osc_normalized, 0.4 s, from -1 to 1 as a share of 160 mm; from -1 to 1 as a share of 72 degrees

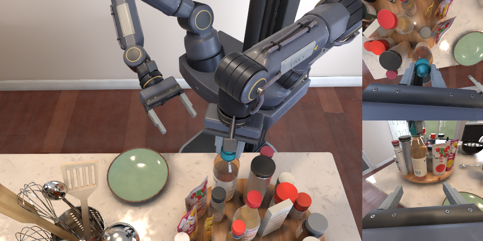R 457 115 165, 17 92 -34, 98 -18 0, 90. L 481 310 251, 0 0 -100, 47 -88 0, 33. Camera 820 530 850, -42 -47 -78, -72 70 -3

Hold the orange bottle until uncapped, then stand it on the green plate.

[0.019, 0.110, 0.004, 0.000, 0.000, 0.000, -0.64, -0.036, -0.153, 0.112, -0.001, -0.004, -0.007, 1.00]
